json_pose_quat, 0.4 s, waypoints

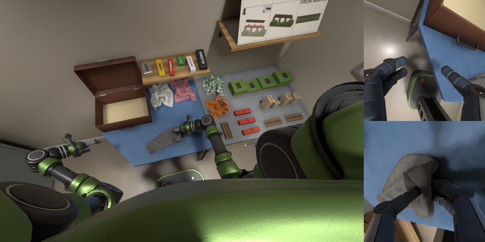R 406 -72 32, 12 42 -90, -24 -87 -44, 9, tips 0 -13 144, 12 13 146, -12 13 145. L 421 419 122, 34 -24 -91, 17 -94 31, 60, tips 0 39 145, 12 -38 147, -12 -38 146. Base. Camera 90 -13 939, 40 -10 -91, -24 -97 0
{"right": {"position": [0.406, -0.072, 0.032], "rotation": [0.224, -0.965, 0.129, -0.030], "gripper": 0.009, "thumb": [0.000, -0.013, 0.144], "index": [0.012, 0.013, 0.146], "middle": [-0.012, 0.013, 0.145]}, "left": {"position": [0.421, 0.419, 0.122], "rotation": [0.140, 0.971, 0.108, 0.160], "gripper": 0.060, "thumb": [0.000, 0.039, 0.145], "index": [0.012, -0.038, 0.147], "middle": [-0.012, -0.038, 0.146]}, "base": [0.000, 0.000, 0.000]}

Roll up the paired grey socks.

{"right": {"position": [0.405, -0.061, 0.050], "rotation": [0.087, -0.992, 0.091, -0.011], "gripper": 0.000, "thumb": [0.000, -0.007, 0.142], "index": [0.012, 0.008, 0.143], "middle": [-0.012, 0.009, 0.144]}}
